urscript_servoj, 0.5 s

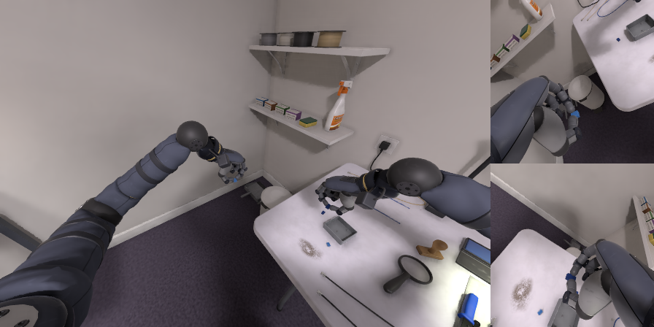R joints 83 56 -78 118 78 -62 19, 499 -143 939, 0 0 -100, 71 71 0, 1, tips 17 35 106, 19 57 107, 7 45 64, -10 43 57, -22 41 52. L joints 56 43 -38 115 64 -89 18, 520 158 961, 0 0 -100, -82 58 0, 0, tips 18 -35 106, 19 -56 108, 6 -45 65, -10 -42 57, -22 -41 52. Torso joints 616. Base. Head 14 37. Camera 134 21 1341, 77 20 -60, 25 -97 0
servoj([1.4469, 0.9721, -1.3584, 2.0519, 1.3656, -1.0859, 0.3249]) # right
rq_move(253) # right
set_thumb([0.017, 0.035, 0.106]) # right
set_index([0.019, 0.057, 0.107]) # right
set_middle([0.007, 0.045, 0.064]) # right
set_ring([-0.010, 0.043, 0.057]) # right
set_little([-0.022, 0.041, 0.052]) # right
servoj([0.9733, 0.7438, -0.6605, 2.0148, 1.1098, -1.5505, 0.3169]) # left
rq_move(255) # left
set_thumb([0.018, -0.035, 0.106]) # left
set_index([0.019, -0.056, 0.108]) # left
set_middle([0.006, -0.045, 0.065]) # left
set_ring([-0.010, -0.042, 0.057]) # left
set_little([-0.022, -0.041, 0.052]) # left
set_torso([0.616])
set_base([0.000, 0.000, 0.0000])
set_head([0.2510, 0.6479])

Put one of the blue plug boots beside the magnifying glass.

servoj([1.4486, 0.9665, -1.3582, 2.0496, 1.3646, -1.0890, 0.3279]) # right
rq_move(255) # right
set_thumb([0.018, 0.039, 0.105]) # right
set_index([0.020, 0.052, 0.105]) # right
set_middle([0.007, 0.045, 0.065]) # right
set_ring([-0.011, 0.043, 0.057]) # right
set_little([-0.021, 0.041, 0.052]) # right
servoj([0.9705, 0.7487, -0.6572, 2.0176, 1.1125, -1.5490, 0.3155]) # left
rq_move(254) # left
set_thumb([0.018, -0.038, 0.104]) # left
set_index([0.020, -0.052, 0.106]) # left
set_middle([0.006, -0.044, 0.065]) # left
set_ring([-0.010, -0.043, 0.057]) # left
set_little([-0.021, -0.041, 0.053]) # left
set_base([0.000, 0.000, -0.0144])
set_head([0.2495, 0.6479])
